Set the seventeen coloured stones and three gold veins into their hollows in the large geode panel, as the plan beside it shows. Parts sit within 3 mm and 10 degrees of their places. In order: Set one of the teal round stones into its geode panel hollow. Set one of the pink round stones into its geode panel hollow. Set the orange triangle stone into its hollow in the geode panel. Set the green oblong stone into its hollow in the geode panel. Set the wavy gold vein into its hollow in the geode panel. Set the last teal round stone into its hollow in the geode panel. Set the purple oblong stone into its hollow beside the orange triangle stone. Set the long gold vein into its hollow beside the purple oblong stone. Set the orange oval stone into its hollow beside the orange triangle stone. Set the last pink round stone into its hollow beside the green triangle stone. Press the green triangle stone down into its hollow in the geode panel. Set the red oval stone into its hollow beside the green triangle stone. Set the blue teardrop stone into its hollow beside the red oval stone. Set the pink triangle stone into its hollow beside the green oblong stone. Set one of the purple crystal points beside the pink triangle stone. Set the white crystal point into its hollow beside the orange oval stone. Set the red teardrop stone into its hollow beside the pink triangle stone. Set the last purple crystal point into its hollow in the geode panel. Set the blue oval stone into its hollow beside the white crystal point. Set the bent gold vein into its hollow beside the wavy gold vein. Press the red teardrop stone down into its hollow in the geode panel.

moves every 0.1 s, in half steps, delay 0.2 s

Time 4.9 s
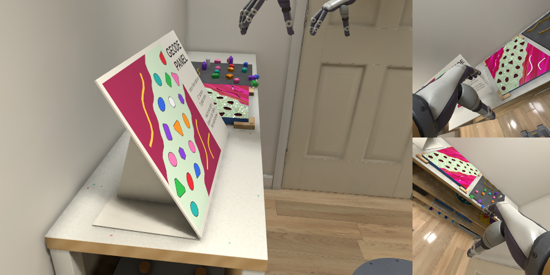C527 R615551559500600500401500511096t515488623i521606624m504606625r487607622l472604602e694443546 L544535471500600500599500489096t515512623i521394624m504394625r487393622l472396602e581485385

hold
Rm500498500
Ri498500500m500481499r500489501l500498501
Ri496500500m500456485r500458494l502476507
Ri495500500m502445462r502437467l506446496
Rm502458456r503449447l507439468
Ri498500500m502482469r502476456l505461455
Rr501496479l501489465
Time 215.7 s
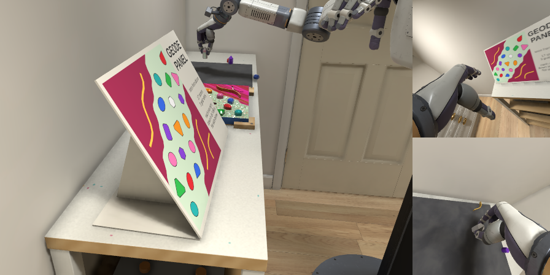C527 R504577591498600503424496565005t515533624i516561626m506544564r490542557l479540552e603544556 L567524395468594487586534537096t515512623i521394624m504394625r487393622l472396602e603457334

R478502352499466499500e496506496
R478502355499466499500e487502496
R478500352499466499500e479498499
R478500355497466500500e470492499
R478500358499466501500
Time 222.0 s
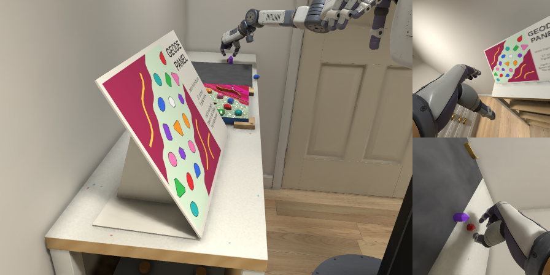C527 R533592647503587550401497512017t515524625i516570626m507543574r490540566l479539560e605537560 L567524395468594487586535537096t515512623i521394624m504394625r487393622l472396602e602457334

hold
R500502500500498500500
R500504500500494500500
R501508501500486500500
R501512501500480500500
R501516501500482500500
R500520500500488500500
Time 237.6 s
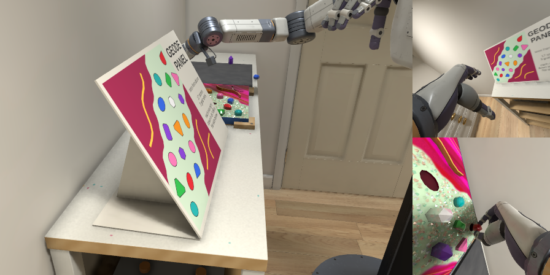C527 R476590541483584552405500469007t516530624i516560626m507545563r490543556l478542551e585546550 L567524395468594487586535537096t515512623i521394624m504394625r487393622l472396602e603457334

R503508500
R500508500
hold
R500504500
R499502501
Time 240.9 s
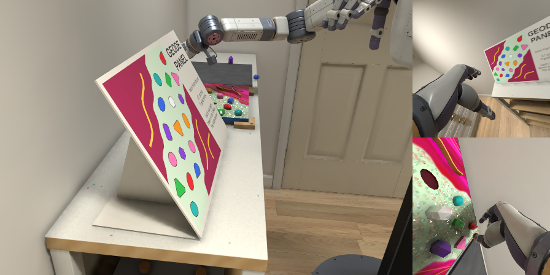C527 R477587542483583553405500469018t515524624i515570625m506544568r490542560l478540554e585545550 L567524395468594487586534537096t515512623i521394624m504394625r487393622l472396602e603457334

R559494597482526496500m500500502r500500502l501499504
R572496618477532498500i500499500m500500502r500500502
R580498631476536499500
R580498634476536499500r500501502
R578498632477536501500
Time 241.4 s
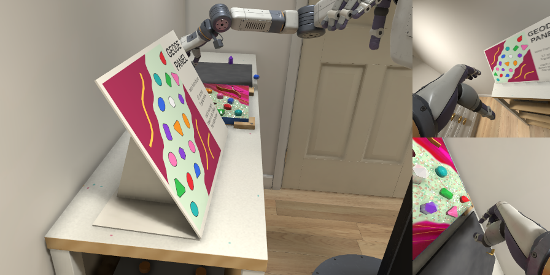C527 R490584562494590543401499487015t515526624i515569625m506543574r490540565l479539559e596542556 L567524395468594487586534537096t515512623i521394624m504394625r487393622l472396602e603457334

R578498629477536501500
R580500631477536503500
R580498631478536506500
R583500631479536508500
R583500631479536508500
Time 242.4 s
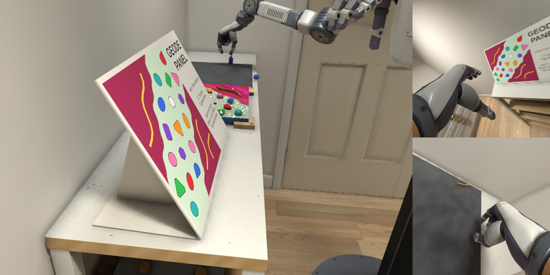C527 R529584625499600504412497547015t515526624i515568625m507543574r490541566l479539560e611545557 L567524396468594487586535537096t515512623i521394624m504394625r487393622l472396602e603457334

R509504517
hold
hold
R497500500500502500500
hold
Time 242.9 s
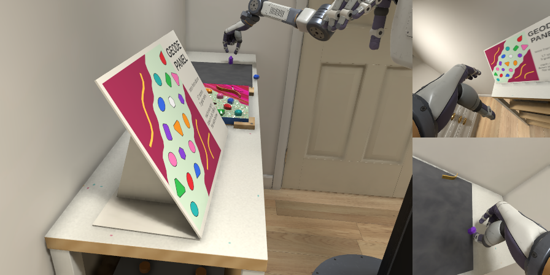C527 R534585632497600502415497553015t515526624i515568625m507543574r490541566l479539560e608543558 L567524395468594487586534537096t515512623i521394624m504394625r487393622l472396602e603457334

hold
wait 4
R501498499
hold
hold
hold
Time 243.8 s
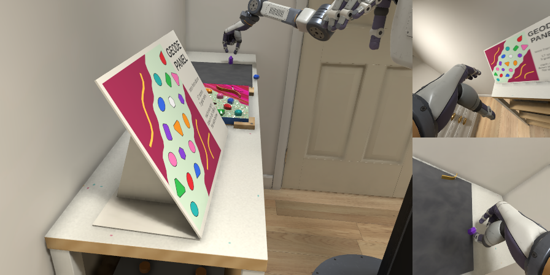C527 R533584632497600502415497553015t515526624i515568625m507543574r490541566l479539560e608543558 L567524395468594487586535537096t515512623i521394624m504394625r487393622l472396602e603457334

R500502500500502500500
R499506501500506500500
R499512501500512500500
R499520501500518500500
R501528501500516500500
R500532500500512500500
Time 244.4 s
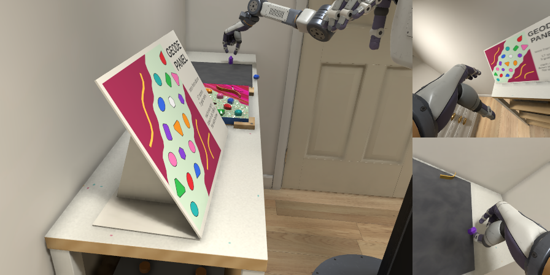C527 R533585632497600502418497557015t515526624i515568625m507543574r490541566l479539560e609543558 L567524395468594487586535537096t515512623i521394624m504394625r487393622l472396602e603457334

R500530500
R500528500
R500518500
R500510500t500505500i500495500
hold
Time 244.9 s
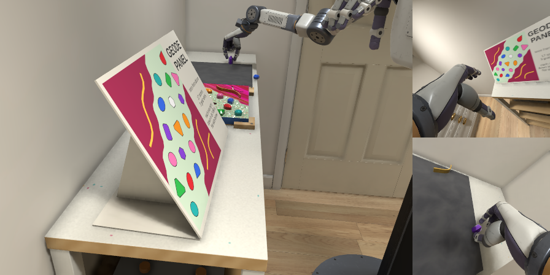C527 R534592633498600502423497564015t515526624i515568625m507543574r490541566l479539560e608546556 L567524395468594487586534537096t515512623i521394624m504394625r487393622l472396602e603457334

Rt500505500i500495500
Rt500504500i501495500
Rt500504500i501495500
Rt500499500
Rt500504499i500496499m500500499r500500499
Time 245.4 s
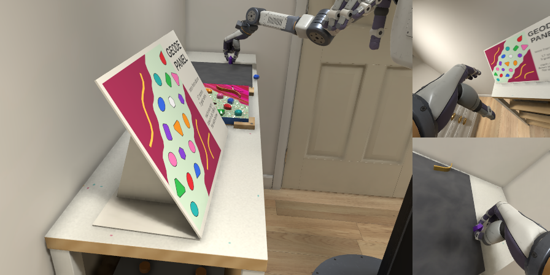C527 R534594633497600502423497564007t515531624i515563626m507543574r490541566l479539560e608546556 L567524395468594487586535537096t515512623i521394624m504394625r487393622l472396602e603457334

Rt501509497i501492497m500500497r500500497l500501498
Rt501513496i501490496l501500497
R500492500m500500497r500500497l501500497
R501480499t501512497i502489497m500500497r500500497l501500497
R500458497m500500497r500500497
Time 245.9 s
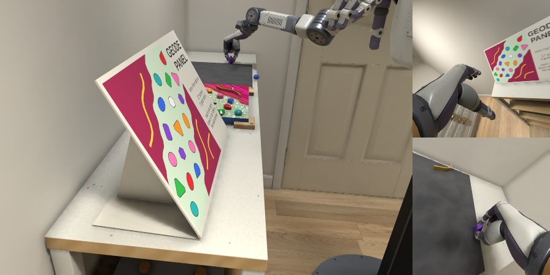C527 R534594633498600502423497564005t515532624i516561625m507544572r490541564l479539558e608546556 L567524395468594487586534537096t515512623i521394624m504394625r487393622l472396602e603457334

R498446487500498500500m500500497r500500497l500500498e519486509
R493452463500494500500m500500497r500500497l500500498
R490474432500488500500
R483490399500484500500m500500497r500501497l500501498
R478498372500480500500
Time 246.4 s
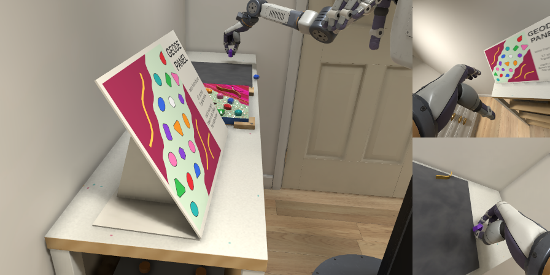C527 R533584630497600502422497562005t515533624i516561626m507544568r490540560l479539554e612545557 L567524396468594487586534537096t515512623i521394624m504394625r487393622l472396602e603457334

R475500355500476500500m500500497
R476500351497476500500
R475500349497476500500m500501498r499501499l500501499e531526477
R475502352497476500500e524520481
R473502351497476500500
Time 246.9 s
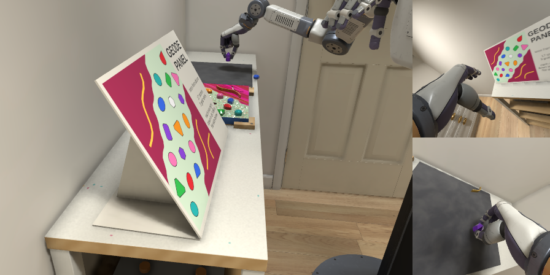C527 R528583599497600503412496548005t515533624i516561626m507544564r491541557l479540552e623554551 L567524395468594487586534537096t515512623i521394624m504394625r487393622l472396602e603457334

R473502351497476500500t502511497r500502499l500501499
R473502351499476499500
R475502349499474499500
R475500352497476500500
R475500352497476500500
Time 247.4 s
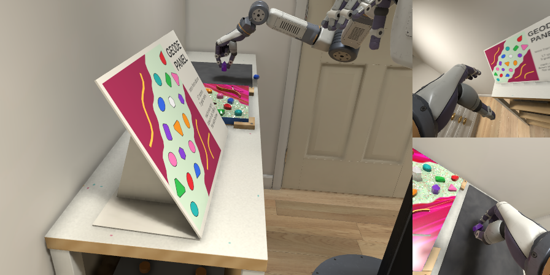C527 R522583562497600502405496530005t515533624i516561626m507545563r490543556l478542551e626559547 L567524395468594487586534537096t515512623i521394624m504394625r487393622l472396602e602457334

R473500354499476501500
R473500354500476500500
R475500352500476500500e441504499
R476500359499478499500
R480502376497480500500
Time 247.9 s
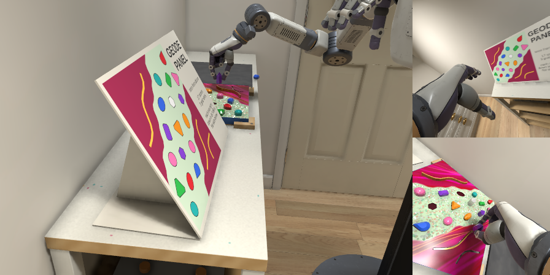C527 R516583525496600501401496510005t516533624i516561626m507545563r490543556l478542550e618562545 L567524396468594487586535537096t515512623i521394624m504394625r487393622l472396602e602457334

R485504403497484500500
R490514438499490501500
R495524468500494500500
R498524490
R500516500
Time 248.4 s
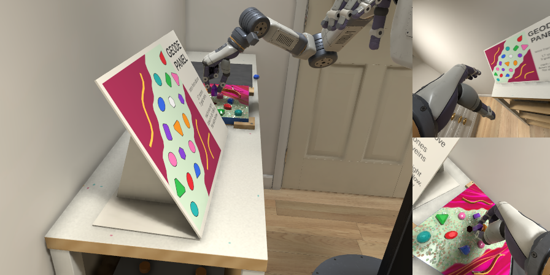C527 R512584499497600500400497495005t516533624i516561626m507545563r490543556l478542550e604564542 L567524395468594487586534537096t515512623i521394624m504394625r487393622l472396602e603457334

R501510501
hold
hold
hold
hold
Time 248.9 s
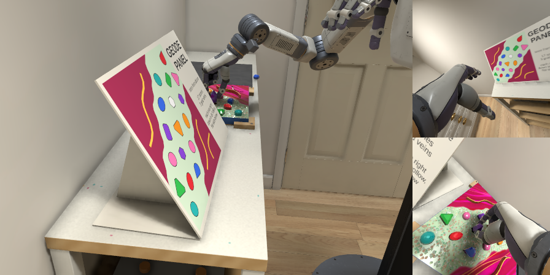C527 R512588496497600500400497494005t516533624i516561626m507545563r490543556l478542550e605565541 L567524395468594487586535537096t515512623i521394624m504394625r487393622l472396602e603457334

R499502501496500499500
R500504503493500499500
R500510503
R501512501
R500512500
hold
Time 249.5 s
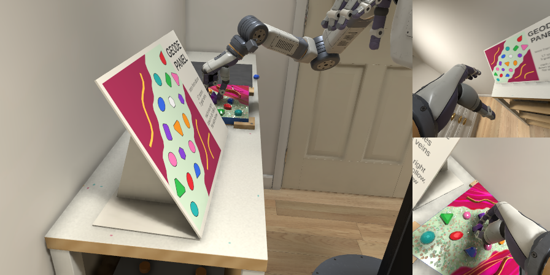C527 R512590497497600497400497494005t516533624i516561626m507545563r490543556l478542550e606565541 L567524395468594487586534537096t515512623i521394624m504394625r487393622l472396602e603457334

R500504500
hold
hold
hold
Rt501506498i501494498
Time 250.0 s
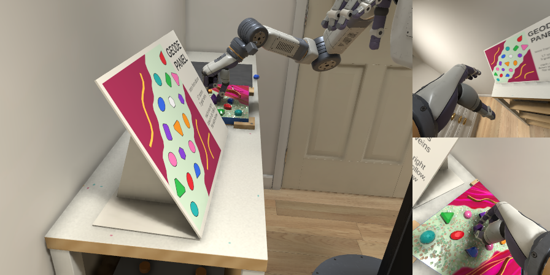C527 R512591497497600497400497494005t516533624i516561626m507545563r490543556l478542550e606566541 L567524395468594487586534537096t515512623i521394624m504394625r487393622l472396602e603457334

Rt501500500i500499500
Rt500498500i500502500
R500498500t500496500i500504500
R500490500t499494500i499506500m500500502r500499502l500499501
R500480500i499505500m500497504r500496504l501498505
R502466504499502499500t499498500m500498508r500499505l500498504
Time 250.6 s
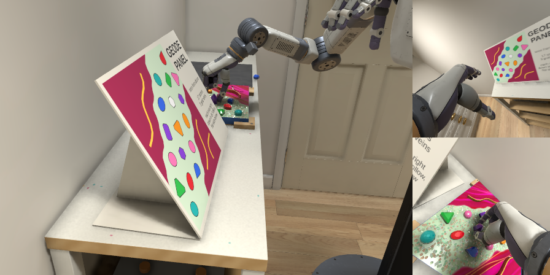C527 R512591497497600497400497494010t516530624i516564626m507545563r490543556l478542550e606566541 L567524395468594487586534537096t515512623i521394624m504394625r487393622l472396602e603457334

R506458511497506500500t500496500i500504500m500499507r500499503l501498506
R516468532493520499500t500494500i500506500r500501504
R530486556489536500500m499501504l501500504
R545496581482554502500r500501503l500500502
R555500599479564505500r500500502
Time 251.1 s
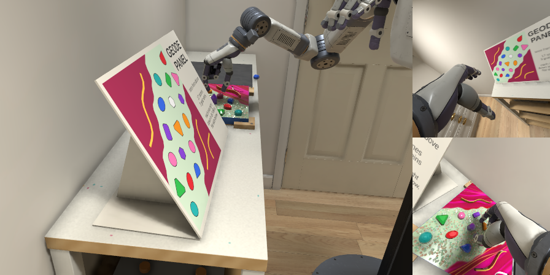C527 R513584499497600495400497499019t515523624i515571626m507543571r490541561l479539557e606564542 L567524395468594487586534537096t515512623i521394624m504394625r487393622l472396602e603457334

R559502606479570508500l500500501
R561502604480570509500r500499501
R561502604481570512500r500499501
R561502607482572513500
R561502604485572516500r500499501e558524436
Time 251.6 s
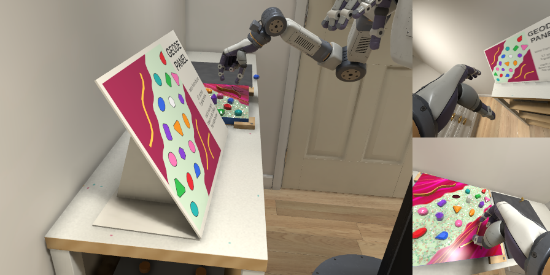C527 R527583525484597481417497556024t515520624i515574626m506543574r490541565l478539560e628572533 L567524395468594487586534537096t515512623i521394624m504394625r487393622l472396602e603457334

R561502602486570517500
R561502602489570520500
R561502602492570523500
R561504599495572523500
R558504596498570523500e490526438
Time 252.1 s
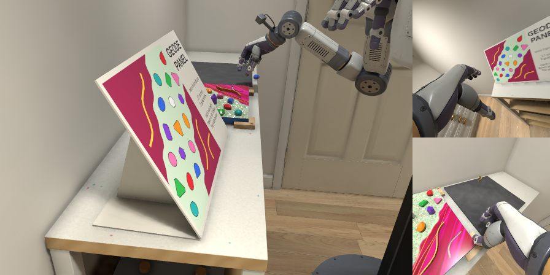C527 R540583548461591484458498591024t515520624i515574626m506543574r490540566l479539560e642578517 L567524395468594487586534537096t515512623i521394624m504394625r487393622l472396602e603457334

R555504596501570523500e477524445
R553504592502566521500
R543510574503554517500
R531520554505542513500
R515532531504524507500
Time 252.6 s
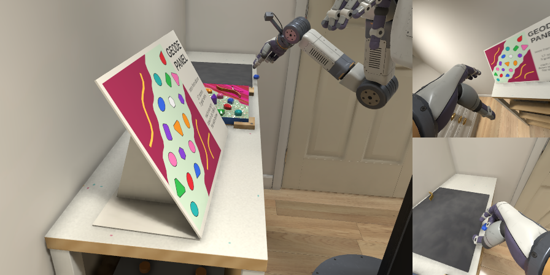C527 R555584575441580514521498598024t515520624i515574626m506543574r490540566l479539560e639584502 L567524395468594487586535537096t515512623i521394624m504394625r487393622l472396602e603457334

R505540513502512504500
R500534503
R497522500
R499510499
hold
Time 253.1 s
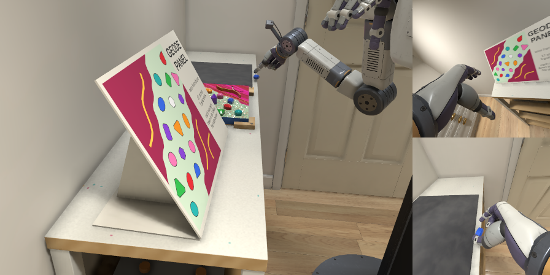C527 R558591581441577524536499593024t515520624i515574626m506543574r490540566l479539560e635586495 L567524395468594487586534537096t515512623i521394624m504394625r487393622l472396602e603457334

hold
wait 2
R499502501
R500506503
R501512501e507498498
R503520500e510498495
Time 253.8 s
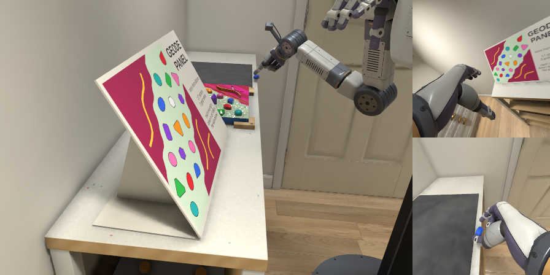C527 R558592581441577525536498593024t515520624i515574626m506543574r490540566l479539560e635587494 L567524395468594487586535537096t515512623i521394624m504394625r487393622l472396602e603457334

R503522500e513498498
R501522501e514496502
R500518500e519494509
R500510500t500505500i500494500e516492512
R500504500e510496510
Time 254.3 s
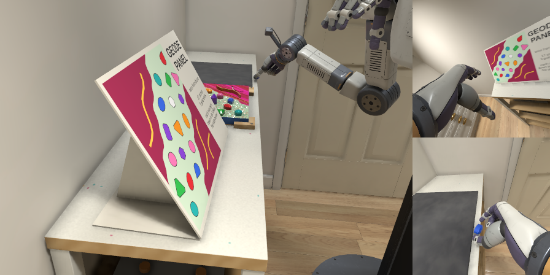C527 R558597582441577524536498593024t515520624i515574626m506543574r490540566l479539560e637586494 L567524395468594487586534537096t515512623i521394624m504394625r487393622l472396602e603457334

Rt500505500i500493500e504498504
R500500500t500505500i500493500
Ri500493500
Rt500502500i500496499
Rt501506498i501492497m500500499r500500499l500500499
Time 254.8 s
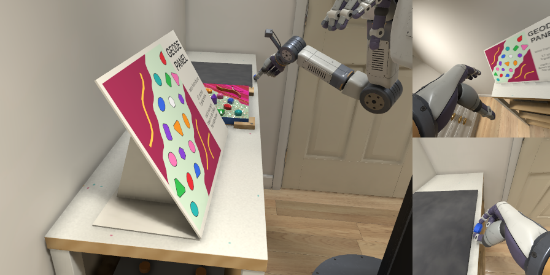C527 R558598582441577525536498593015t515525625i515567626m506543574r490540566l479539560e640585495 L567524395468594487586534537096t515512623i521394624m504394625r487393622l472396602e603457334

Rt501511497i501489496m500500497r500500497l501500497
Rt501513497i501489497
R500492500t501513497i501489497m500500497r500500497
R500482500m500500497r500500497l501500497
R497470500500500497500m500500497
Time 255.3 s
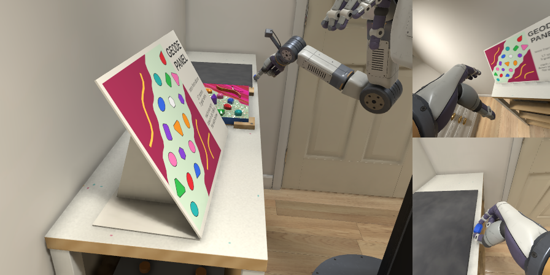C527 R558598582441577524536498593014t515526624i515565625m506543571r490540563l479539557e640585495 L567524395468594487586534537096t515512623i521394624m504394625r487393622l472396602e603457334

R493466499497498492500m500500497r500500497
R484474496490492479500m500500497r500500497l500500498
R472486495482486467500e468486583
R460494493477480451500m500500497r500501498l500501498
R453496491474476440500
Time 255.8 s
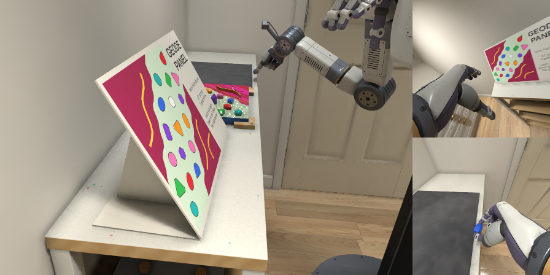C527 R556591581447583519533499594014t515526624i515565625m506544567r491540559l479539554e637585501 L567524395468594487586535537096t515512623i521394624m504394625r487393622l472396602e603457334

R450496489476476436500
R447496489476474433500m500501498r499501499l500501499
R447498486478474433500
R447498489483476437500e418422601
R459496494489480454500r500501499l500501499e465372635
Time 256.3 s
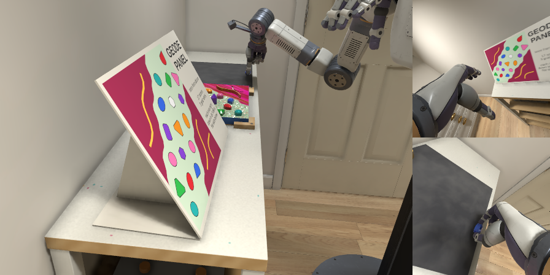C527 R546591577495600494515506599014t515526624i515565625m506544563r490541557l479541552e619577527 L567524395468594487586535537096t515512623i521394624m504394625r487393622l472396602e603457334

R477498495493488466500e489352633
R488502492494492475500e481386587
R487504490494494478500r500502499e466434539
R483502492495492479500e461454521
R481502493495492479500e457456517
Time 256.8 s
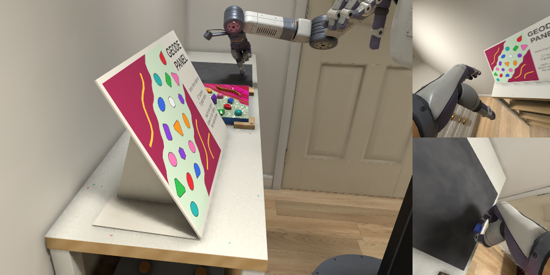C527 R540591575531594489505510599014t515526624i515565625m506545563r490542556l478542551e608550553 L567524396468594487586535537096t515512623i521394624m504394625r487393622l472396602e603457334

R479504493495490473500e445456511
R473504491496488466500e427454505
R470502488498486462500e415452497
R471502489498486462500e418452491
R476502491498488468500e427462486
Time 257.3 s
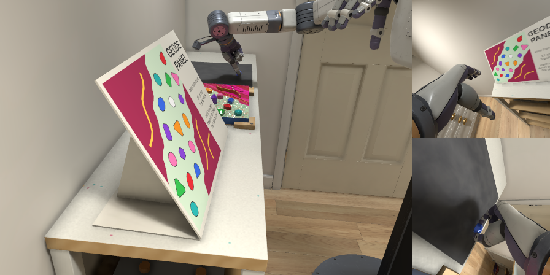C527 R536592573551585489500513599014t515526624i515565625m506545563r490543556l478542551e595539557 L567524396468594487586535537096t515512623i521394624m504394625r487393622l472396602e603457334

R480504495498490470500e437472482
R483506495499490475500e443480479
R487510496500492483500e460494481
R491514497500494489500e477508484
R497516497e488512489
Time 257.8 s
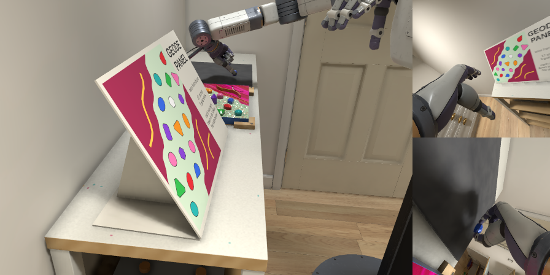C527 R531592571575566495493516599014t515526624i515565625m506545563r490543556l478542551e577530553 L567524396468594487586535537096t515512623i521394624m504394625r487393622l472396602e603457334

R500512497
R500506500
hold
R500500500
hold
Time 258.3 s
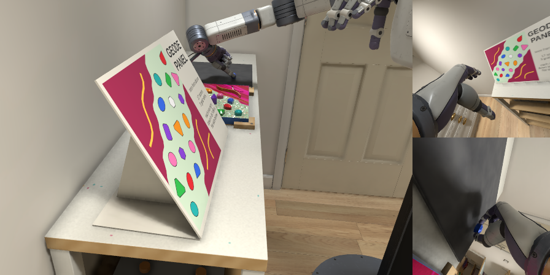C527 R531594571578563496492516598014t515526624i515565625m506545563r490543556l478542551e573532551 L567524396468594487586535537096t515512623i521394624m504394625r487393622l472396602e602457334

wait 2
R500500500502502504500t500512497
R501500501503504508500
R501502501503504508500
R503504500503504508500
R501506499
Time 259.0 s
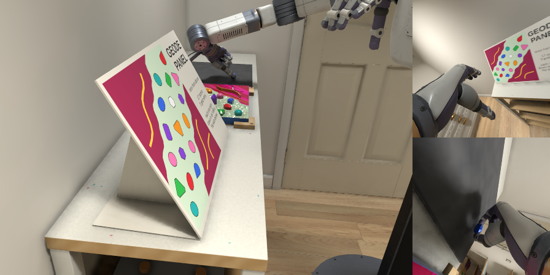C527 R531594571576565496493515599014t514526624i515565625m506545563r490543556l478542551e574531551 L567524395468594487586534537096t515512623i521394624m504394625r487393622l472396602e602457334

R500506500
hold
R500504500
R500502500
hold
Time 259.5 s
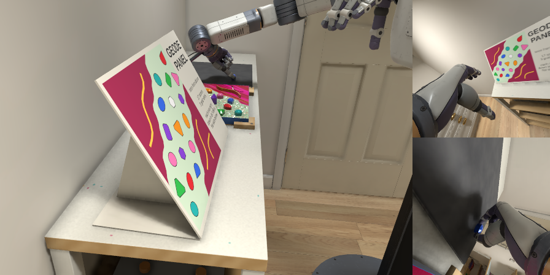C527 R531596571573568495494513599014t514526624i515565625m506545563r490543556l478542551e575531552 L567524395468594487586534537096t515512623i521394624m504394625r487393622l472396602e603457334

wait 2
Rt500506499i501494499
Rt500499500i500499500
Rt500498500i500502500
R500498500t500496500i500504500
R500490500t500495500i500507500m500500502r500499502l500499501
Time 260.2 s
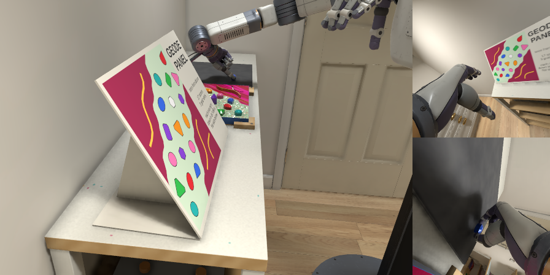C527 R531596571573568495494513599015t514526624i515566626m506545563r490543556l478542551e575531552 L567524395468594487586534537096t515512623i521394624m504394625r487393622l472396602e603457334

R500480500t501496500m500499506r500496504l501497503
R500458500t501498500r500499505l500499504
R500440500500496503500t501502500i500498500m500499509r500498509l501498508
R501442501500486508500t501507499i501493499m500500506r500500506l500499506
R504460498502474516500t500505500i500495500m500500505r500499505
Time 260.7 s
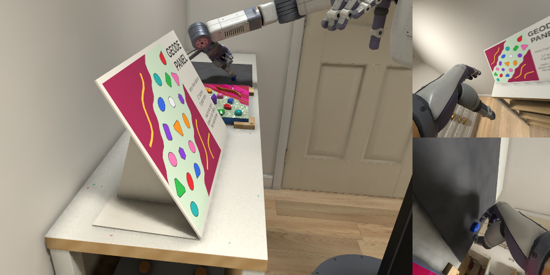C527 R531592571573568495494513599024t515520624i515573626m506544568r490541559l479540553e575529553 L567524395468594487586534537096t515512623i521394624m504394625r487393622l472396602e603457334

R503478497501458525500t500504500i500495499r500500501
R504490493497446533500t500500501i499500500e509304505
R507494490491440536500e509306484
R511494494487438537500i500501500
R513496498481436537500
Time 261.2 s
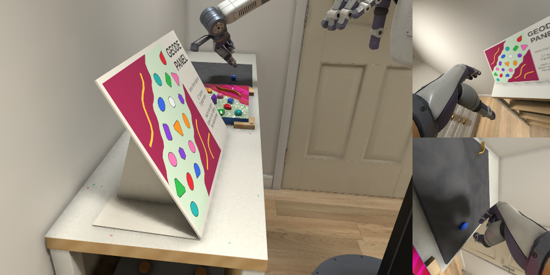C527 R531583572563577512471509595015t515526624i515567625m506543574r490540566l478539559e579499559 L567524396468594487586535537096t515512623i521394624m504394625r487393622l472396602e603457334

R513498501477436536500
R509498503474436533500
R509498503471436530500
R506498503470438526500
R507500504468438522500
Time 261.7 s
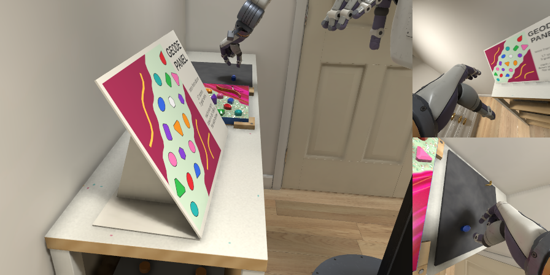C527 R532583571522595524420503560016t515525625i515568625m506543574r490540566l478539559e588468554 L567524395468594487586534537096t515512623i521394624m504394625r487393622l472396602e603457334

R506504506471446516500
R503510506478458512500
R500522503486474509500
R497532500493488504500
R496530499
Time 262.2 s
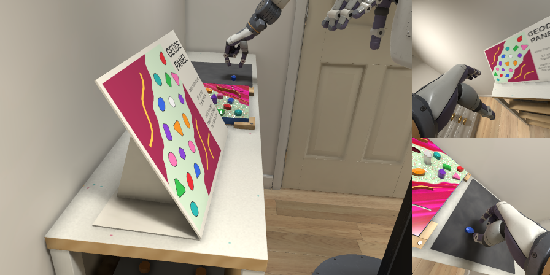C527 R533583571499600505402498520016t515525625i515568625m506543574r490540566l478539559e609473560 L567524395468594487586534537096t515512623i521394624m504394625r487393622l472396602e603457334

R497520500500498500500
hold
hold
hold
hold
